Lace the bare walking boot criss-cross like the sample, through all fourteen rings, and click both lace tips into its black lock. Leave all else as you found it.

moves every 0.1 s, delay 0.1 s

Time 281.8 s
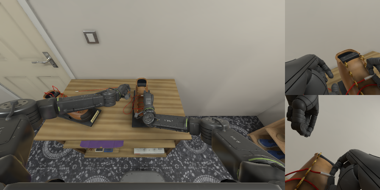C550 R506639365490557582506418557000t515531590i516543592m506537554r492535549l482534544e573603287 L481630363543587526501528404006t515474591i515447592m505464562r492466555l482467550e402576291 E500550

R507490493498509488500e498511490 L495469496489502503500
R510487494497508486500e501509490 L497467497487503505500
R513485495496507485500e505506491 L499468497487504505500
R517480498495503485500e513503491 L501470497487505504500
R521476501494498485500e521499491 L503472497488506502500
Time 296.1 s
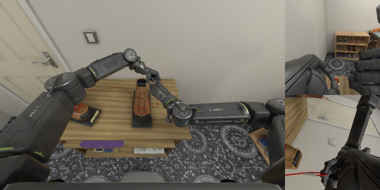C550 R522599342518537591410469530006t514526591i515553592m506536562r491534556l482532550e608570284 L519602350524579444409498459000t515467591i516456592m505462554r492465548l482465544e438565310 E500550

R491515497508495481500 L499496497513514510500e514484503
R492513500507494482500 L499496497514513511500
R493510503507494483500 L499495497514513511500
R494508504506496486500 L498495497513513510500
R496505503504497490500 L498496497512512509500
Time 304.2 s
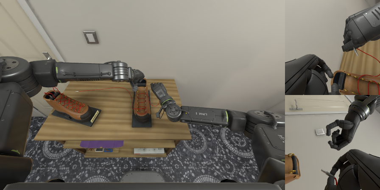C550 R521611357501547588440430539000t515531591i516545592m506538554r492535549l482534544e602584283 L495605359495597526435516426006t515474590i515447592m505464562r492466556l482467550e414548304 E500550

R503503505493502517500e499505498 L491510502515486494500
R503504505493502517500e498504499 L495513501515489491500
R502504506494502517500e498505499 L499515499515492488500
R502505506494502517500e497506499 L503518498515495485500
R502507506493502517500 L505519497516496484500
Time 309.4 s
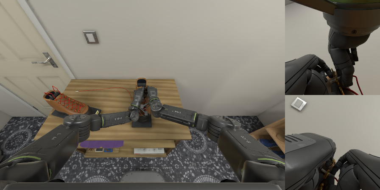C550 R511639373479571567505432573000t515531590i516545591m506538554r492535549l482534544e579600287 L506638373539539583499591458006t515474590i515447592m505464562r492466556l482467550e436602292 E500550

hold
Lt500498500i500503500
Lt500496500i500505500
hold
Lt500497500i501505500
Lt500498500i501505500
Lt500497500i501505500
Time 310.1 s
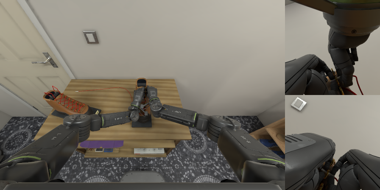C550 R511639373479571567505432573000t515531590i516545591m506538554r492535549l482534544e579600287 L506638373539539583499591458000t515470590i516453592m505464562r492466556l482467550e436602292 E500550

Lt500497500i501505499
Lt500499500i500500499
Lt500498499i500503498r500500499
Lt501496498i501506497m500500498r500500497l500500498
Lt500498498i500505498m500500497
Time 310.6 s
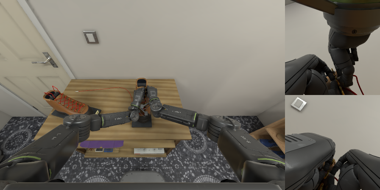C550 R511639373479571567505432573000t515531590i516545591m506538554r492535549l482534544e579600287 L506638373539539583499591458000t515468590i516455592m505464562r492466555l482467550e436602292 E500550

Lt500498499i500503499l500500498
Lm500500498r500500498l500499498
Lm500500498
Lr500499498
hold
Rt500503499i500497499
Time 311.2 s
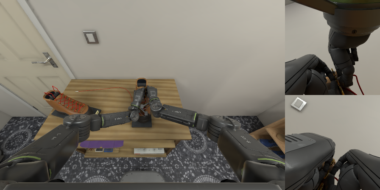C550 R511639373479571567505432573000t515531590i516545591m506538554r492535549l482534544e579600287 L506638373539539583499591458000t515468590i516456592m506464558r492466551l482466546e436602292 E500550

Rt500501500i500499500
Rt500499500i500501500
Rt500499500
Rt500498499i500502499
Rt501498500i500503500
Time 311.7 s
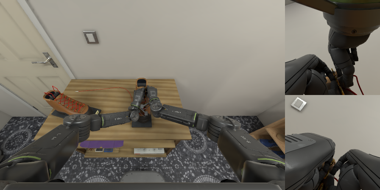C550 R511639373479571567505432573000t515529591i516546592m506538554r492535549l482534544e579600287 L506638373539539583499591458000t515468590i516456592m506464557r492465551l482466546e436602292 E500550

Rt501495500i500504500
Rt500497500
Ri500502500
Rt499501500i499503500m500499504r500499503l500500501
Rm500500505r500499504l500499505
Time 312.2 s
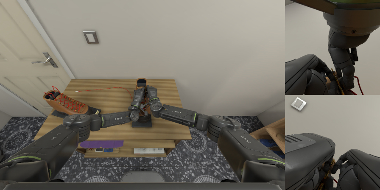C550 R511639373479571567505432573006t515525590i516551592m506538554r492535549l482534544e579600287 L506638373539539583499591458000t514468590i516456592m506464557r492465551l482466546e436602292 E500550

Rm500500505r500499503
Rm500500505r500500502l500500503
Rr500500502l500500501
Rl500500501
Rr500500502
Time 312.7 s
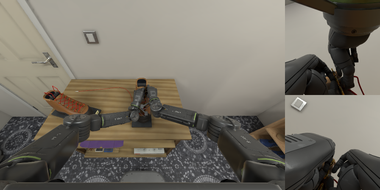C550 R511639373479571567505432573006t514526591i515553592m506537562r492534553l482534548e579600287 L506638373539539583499591458000t514468590i516456592m506464557r492465551l482466546e436602292 E500550

Rr500500502l501499501
Rl501499501 L499499499500499500500
R501497497 L498498498499498501500
R503495495499500500500 L496498497498496502500
R505492493497500500500 L493497496497494502500e494498501
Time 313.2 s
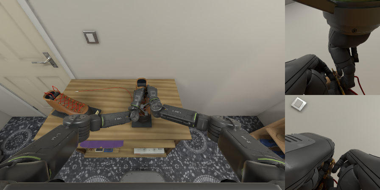C550 R511639373479571567505432573006t514526591i515553592m506537562r492534556l482533550e579600287 L506638373537540583499590457000t514468590i516456592m506464557r492465551l482466546e436602292 E500550

R506489493494500500500 L491497496497492502500
R507487494489500500500 L490496496497492503500
R507487495486500500500 L491496496497494503500
R506489496487500499500 L490496497497496502500
R503492497490500499500 L491497497499497501500
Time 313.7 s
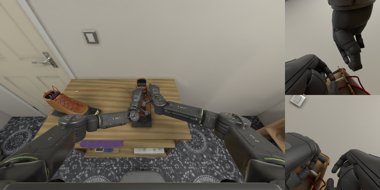C550 R514634371479580557505443582006t514526591i515553592m506537562r492534556l482533550e585596288 L501637372527546585500588453000t514468590i516456592m506464557r492465551l482466546e432601291 E500550

R501495498494500500500 L492497498
L494498498
hold
hold
hold
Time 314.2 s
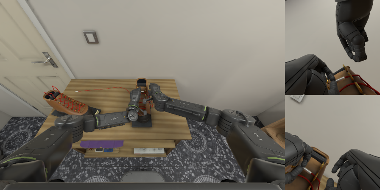C550 R515633370479583551505449586006t514526591i515553592m506537562r492534556l482533550e587593289 L499636371525546585500588452000t514468590i516456592m506464557r492465551l482466546e430601291 E500550

hold
R503497497500500501500 L498498499500499500500
R506495494500500502500 L497496498500497499500
R509492492500500503500 L495495497500495500500
R511491491500500504500e514494495 L494494496500494500500
R512489491499499505500 L493495496500493502500
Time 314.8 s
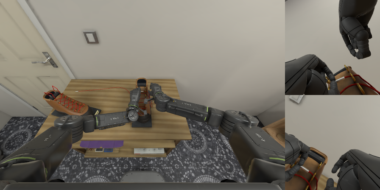C550 R516631368477583551506449586006t514526591i515553592m506537562r492534556l482533550e589592288 L498635371523546586502588452000t514468590i516456592m506464557r492465551l482466546e429601290 E500550

R512489491498499506500 L494495495500492503500
R511488492496499506500 L494495494501491505500e502506495
R510487492494498506500 L495494493500490507500e503510492
R508486494492497506500 L494493492499490509500e503512489
R506485495489496507500 L493492491499489510500e502513488
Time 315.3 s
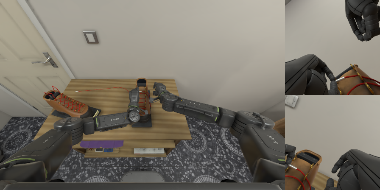C550 R521627365469583547509453588006t514526591i515553592m506537562r492534556l482533550e597589285 L495633369509547588503588452000t514468590i516456592m506464557r492465551l482466546e429603288 E500550

R505485495487495507500 L491490490498490512500e500512487
R504484496486495507500 L489488489496491513500e497510488
R505484496486495507500 L485483492494494514500e488505489
R504484497485495507500 L481479496493499514500e480499491
R504484497485495507500 L476475502491505513500
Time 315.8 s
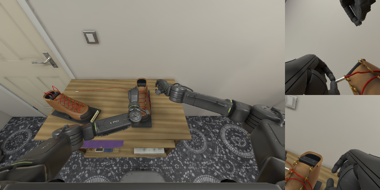C550 R523620363457586528507472596006t514526591i515553592m506537562r492534556l482533550e602579286 L490629366487551585494585448000t514468590i516456592m506464557r492465551l482466546e427608283 E500550

R503484497485494506500 L473472506489510511500
R503485496485494507500 L470469509488512509500
R502485496485494507500 L468467511488513508500
R501485496486495507500 L464465512489512506500
R499485496488495508500 L460463514491510504500e459455502
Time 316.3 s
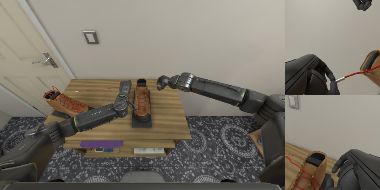C550 R525614361447584504500495600006t514526591i515553592m506537562r492534556l482533550e606568287 L478617368488562577472572437000t514468590i516456592m506464557r492465551l482466546e410598283 E500550

R496485495490494509500 L456462515491508502500
R492485495491493510500 L453462517492507501500
R487485495494493512500 L451463517492506500500
R482485494496493513500 L449467516493505499500
R478486494498493514500 L447475514495505496500
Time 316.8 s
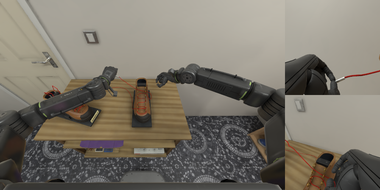C550 R522607359436575486490510599006t514526591i515553592m506537562r492534556l482533550e606564288 L459601376495572569460562432000t514468590i516456592m506464557r492465551l482466546e393578282 E500550

R475486493499492515500e492508505 L445486512498505492500
R473487493500492515500e490512505 L443499510500504488500
R473487493501493515500 L442511508502503486500
R475488493501493515500 L445522506502503484500
R477488494501494514500 L450530504503503484500
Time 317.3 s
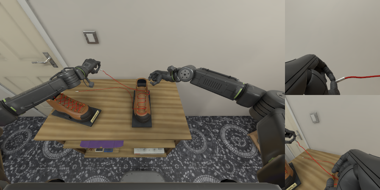C550 R511601356423559477477507597006t514526591i515553592m506537562r492534556l482533550e603569290 L435596382509574566464565433000t514468590i516456592m506464557r492465551l482466546e384570273 E500550

R480489495501494513500 L459533503502502484500t501497499i501503498
R483491495501495511500 L467533502502501486500i501504498m500499499l500500499
R487493496500496508500 L477526501501500490500t501496498r500500499
R492495497500498506500 L485518500501500493500i500505497m500499498r500499498l500499498
R496496497 L493509499
